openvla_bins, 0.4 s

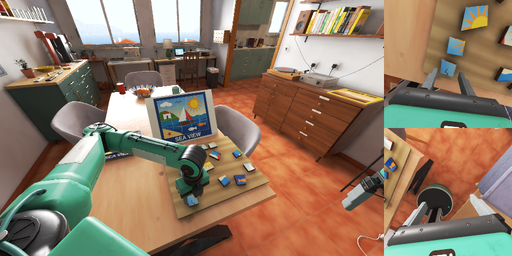R 414 188 294, 0 82 58, 91 24 -34, 110. L 2 265 530, 0 81 58, 88 -28 39, 53. Base. Camera 577, 0 -82 -58

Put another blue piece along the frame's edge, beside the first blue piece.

128 128 128 128 128 128 255 128 133 131 128 128 128 123 128 128 128
